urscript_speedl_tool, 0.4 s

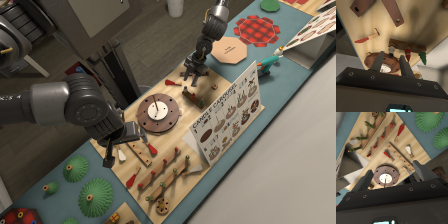R -178 566 148, 0 100 0, -98 0 -19, 110. L 59 770 528, -30 91 -30, 70 0 -72, 42. Base. Camera 877, -7 91 41, 100 7 0

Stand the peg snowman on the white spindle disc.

speedl(in_tool([0.000, 0.000, 0.000, 0.00, 0.00, 0.00]), a=5) # right
rq_move(0) # right
speedl(in_tool([-0.001, 0.000, 0.124, 0.00, 0.00, 0.00]), a=5) # left
rq_move(157) # left
set_base([0.000, 0.000, 0.000])
